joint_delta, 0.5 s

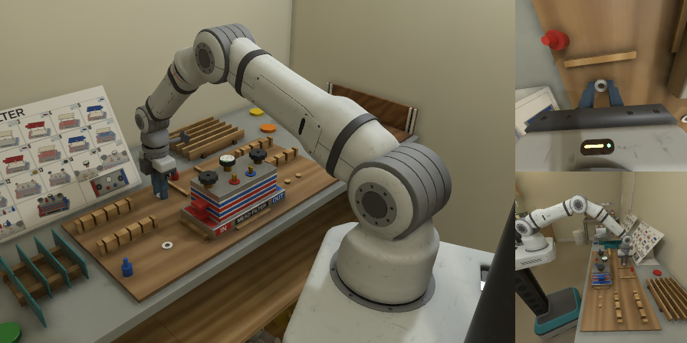R joints 26 68 65 0 47 90, 674 -296 24, 0 0 -100, -90 44 0, 24. Torso joints 589. Base. Camera 55 580 703, 31 -81 -50, -93 -36 1

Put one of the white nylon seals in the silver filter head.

R507412597501489499477 B500500500
